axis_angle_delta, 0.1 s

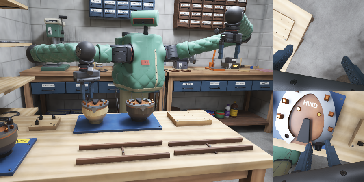R 578 -579 950, -1 0 -100, 20 -98 0, 28. L 734 147 1141, 0 0 -100, 0 100 0, 110. Base. Camera 1479 -758 1198, -87 42 -24, 43 90 2

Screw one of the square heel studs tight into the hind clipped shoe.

right position: -0.1 0.0 0.1; rotation: 0.00 -0.01 1.00 27.0
left position: 0.0 0.0 0.0
base: 0.0 0.0 0.0
